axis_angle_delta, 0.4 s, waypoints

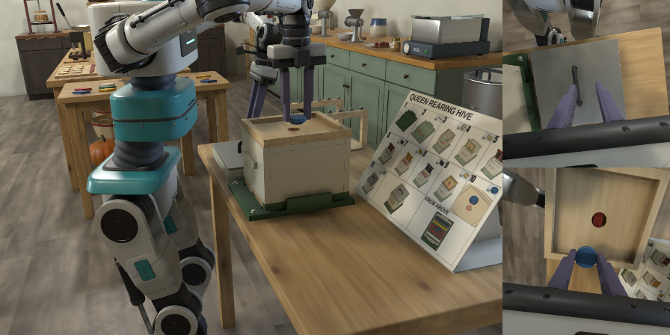R 422 -137 241, 0 -1 -100, 94 35 0, 42. L 286 205 148, -24 -9 -97, -34 94 0, 38. Base. Camera 413 -1253 529, -9 93 -35, 100 8 -4

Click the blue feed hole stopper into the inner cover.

right position: -0.7 7.1 -1.8; rotation: 0.89 -0.44 0.14 0.5; gripper: 3.2
left position: 0.0 0.0 0.0; rotation: -0.98 -0.03 0.18 0.1
base: 0.0 0.0 0.0
